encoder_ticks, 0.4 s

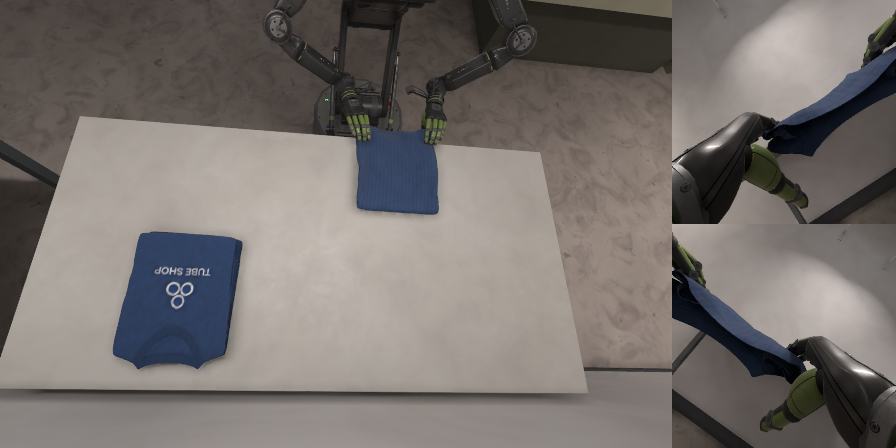R joints 45 37 -103 98 -61 -69 123, 504 -89 771, 80 19 -57, 56 13 82, 96, tips 15 -12 123, 21 106 124, 4 106 125, -13 107 122, -28 103 103. L joints 52 42 -111 100 -60 -73 128, 503 142 772, 80 -15 -58, -57 12 -82, 96, tips 15 12 123, 21 -108 123, 5 -107 125, -13 -106 121, -28 -102 104. Torso joints 384. Base. Camera 1150 -282 1740, -31 9 -95, 0 100 10
2565,2468,881,3159,1350,1264,3443,96,15,-12,123,21,106,124,4,106,125,-13,107,122,-28,103,103,2637,2531,780,3184,1368,1221,3506,96,15,12,123,21,-108,123,5,-107,125,-13,-106,121,-28,-102,104,384,0,0,2048

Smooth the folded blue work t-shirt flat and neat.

2573,2480,889,3190,1360,1263,3422,96,15,-12,123,21,100,126,4,106,125,-13,108,122,-28,104,102,2658,2544,773,3218,1380,1215,3487,96,16,12,123,22,-107,123,4,-106,125,-13,-106,121,-28,-105,102,385,0,0,2048
